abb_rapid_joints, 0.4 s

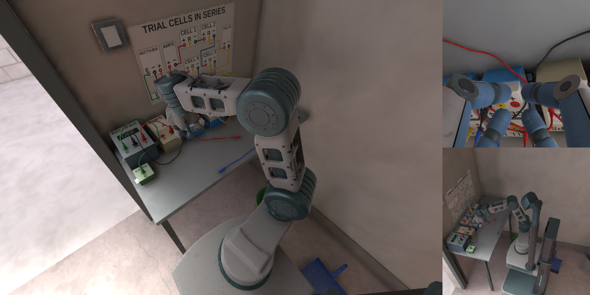R joints 76 -104 16 96 31 51 -35, 536 -74 168, 33 -20 -92, 79 60 16, 23, tips 0 -21 157, 21 0 157, 0 22 157, -21 0 157. Torso joints 527. Base. Head -34 50. Camera 4 120 695, 53 -36 -77, -56 -83 0
MoveAbsJ [76.4,-104.0,16.0,96.4,31.5,50.8,-35.3], vmax, fine, tool0;
g_MoveTo 23.5;
Set_thumb [0.0,-20.9,157.1];
Set_index [20.9,0.0,157.5];
Set_middle [0.0,21.6,157.4];
Set_ring [-21.4,0.0,157.3];
Set_torso [527.0];
Set_base [0.0,0.0,0.0];
Set_head [-33.9,50.0];

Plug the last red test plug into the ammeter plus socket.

MoveAbsJ [78.5,-96.7,24.3,87.2,37.9,60.2,-12.7], vmax, fine, tool0;
Set_index [21.0,0.0,157.5];
Set_middle [0.0,22.2,157.2];
Set_ring [-21.7,0.0,157.2];
Set_torso [527.8];
